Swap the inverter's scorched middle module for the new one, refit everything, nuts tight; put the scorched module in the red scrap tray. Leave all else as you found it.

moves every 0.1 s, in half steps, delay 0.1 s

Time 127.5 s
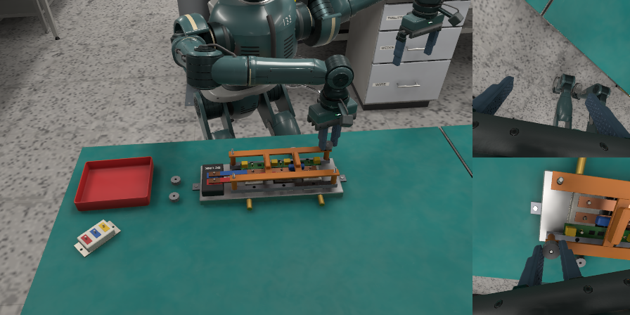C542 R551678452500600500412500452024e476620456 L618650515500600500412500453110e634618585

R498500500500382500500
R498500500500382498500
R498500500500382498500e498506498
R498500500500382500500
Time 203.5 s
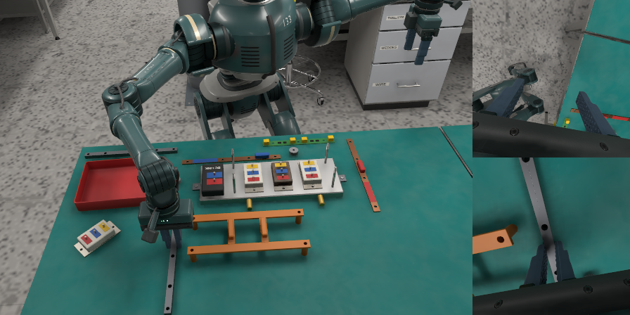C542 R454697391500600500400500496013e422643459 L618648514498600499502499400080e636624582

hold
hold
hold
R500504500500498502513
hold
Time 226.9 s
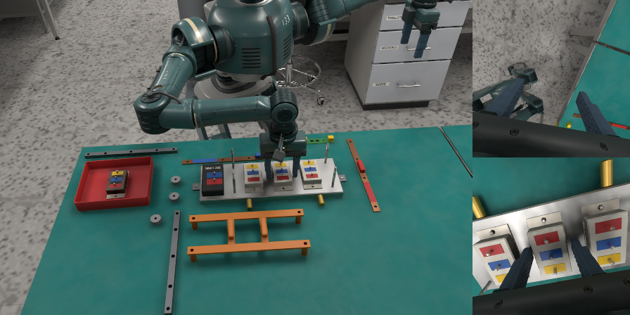C542 R520692439500600500400500496058e445641445 L619648523498600499512499401080e631624593

hold
hold
R500482500
R500460502
R500430502
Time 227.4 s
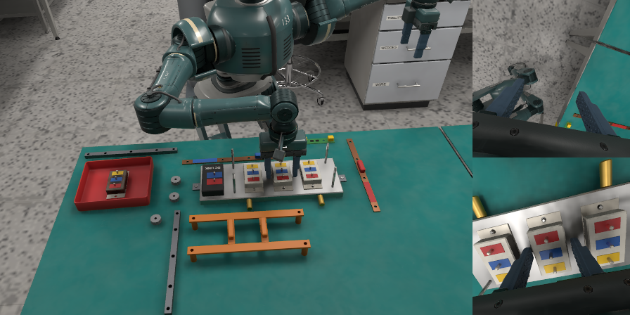C542 R520690439500600500400500496058e445641445 L619648523498600499512499401080e631624593

R494414501
R475418506500494500500
R452438513500484502468
R422464520500476502500e431486518
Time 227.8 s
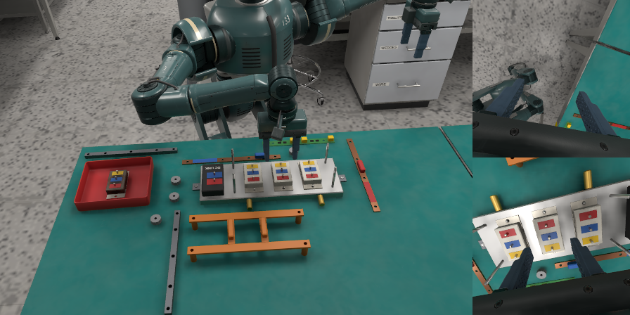C542 R519676440501600500400501496058e444634446 L619648523498600499512499401080e631624593

R403484528500468500500e409498527
R392500530502464500500e393510536
R390508530502460500500
R390512530500458500500
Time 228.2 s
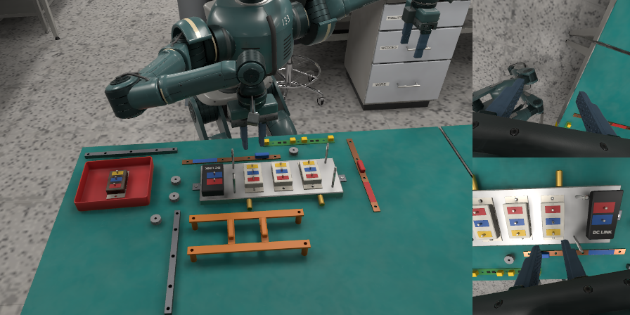C542 R499670445500600500404500473027e427633451 L619648523498600499512499401080e631623593

R390512532500454500500
R390512532500452502500
R390512530500452502500
R392512530500452500500
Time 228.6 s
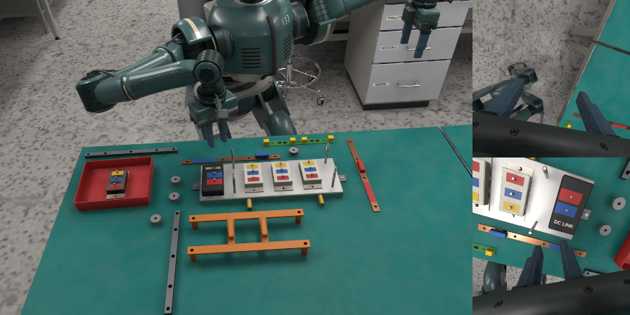C542 R476672452500600500417500444026e405638464 L619648523498600499512499401080e631624593

R392512530502452500500
R392512530502450502500
R390512530500450502500e443524625
R390512530500452500500e452522632
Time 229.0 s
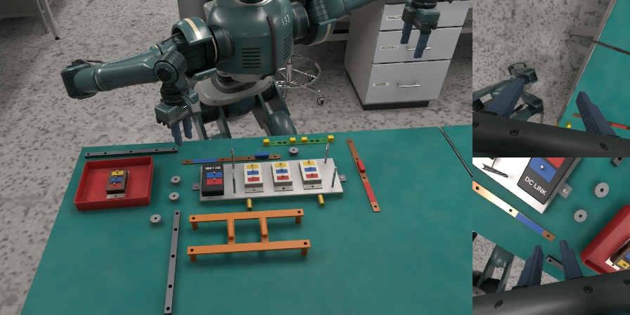C542 R453674458500600500442500419026e388642487 L619648523498600499512499401080e631624593

R392512530500452500500e463506638
R392510530500454500500e477484640
R390512530500456502500e493466639
R393518528500460502500e503470628
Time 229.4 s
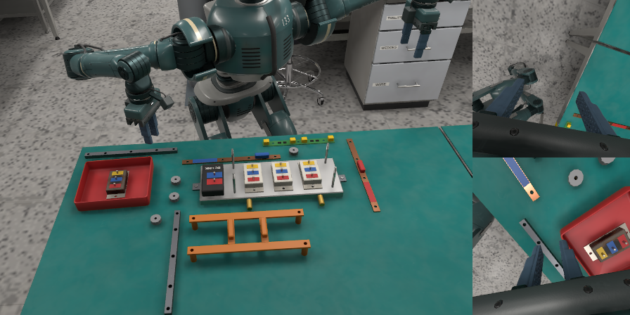C542 R433677464501600500468500405026e380643516 L619648523498600499512499401080e631623593

R395526526500462502500
R410542523500468500500
R428556519500476500500
R460554512498486502500
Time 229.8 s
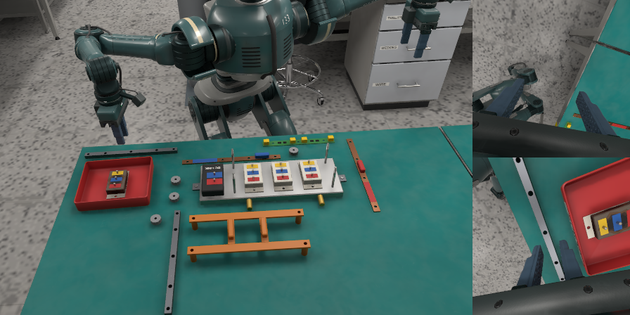C542 R409682471500600501498501400026e382640539 L619648523498600499512499401080e631623593

R483544504
R498526500
hold
hold
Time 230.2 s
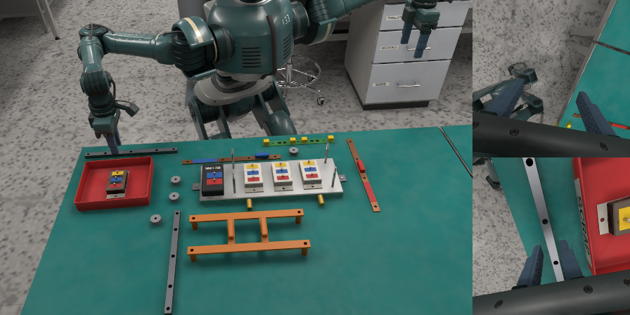C542 R403692472500600500504500400026e383642544 L619648523498600499512499401080e631623593

hold
R500510500
R500520500e498508500
R500526500e498508500
R500522500e502510500
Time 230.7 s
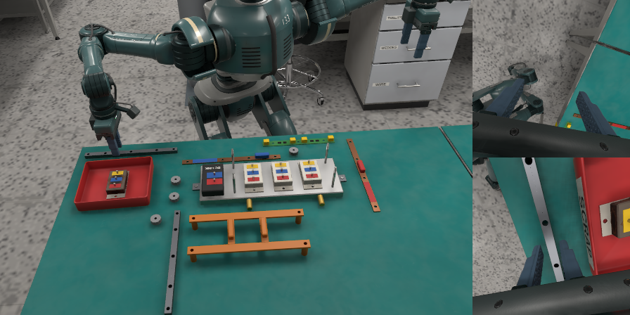C542 R404694472500600500504500400026e383642544 L619648523498600499512499401080e631623593

R500514500e500502500
Re500500498
hold
hold
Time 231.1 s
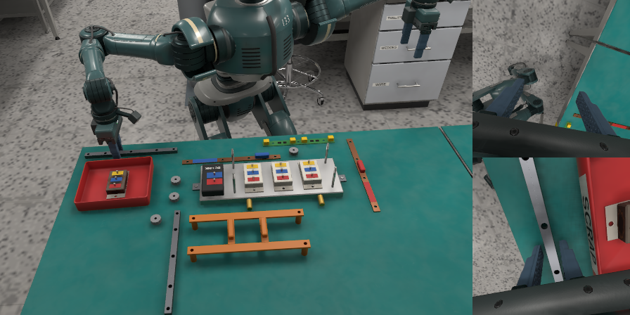C542 R404697472500600500504500400026e383643544 L619648523498600499512499401080e631624592

R500500500500500500480
hold
hold
hold
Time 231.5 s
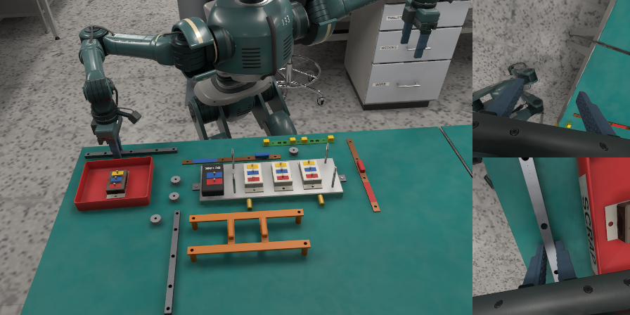C542 R404697472500600500504500400014e383643544 L619648523498600499512499401080e631624592

hold
hold
R502484500
R510466498
R537452494
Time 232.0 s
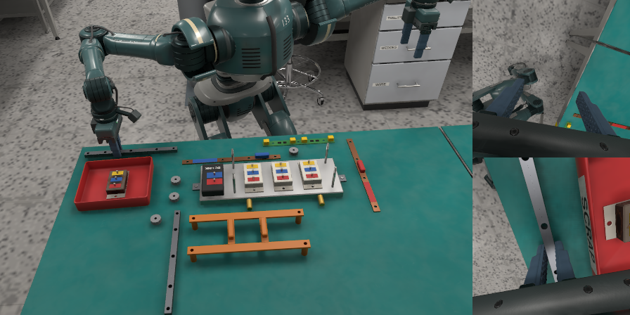C542 R404695472499600500504500400013e383643544 L619648523498600499512499401080e631624592

R567446488
R588452483e487496427
R600462481e488496409
R604470479e492496396
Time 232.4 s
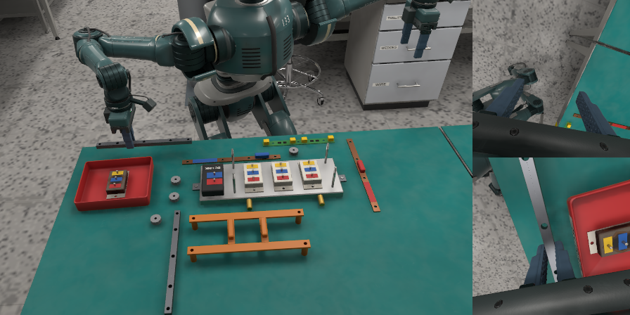C542 R416686470499600500504500400013e381641535 L619648523498600499512499401080e631624592

R606474480e500496383
R604476479502500498500
R606476480
R607476478
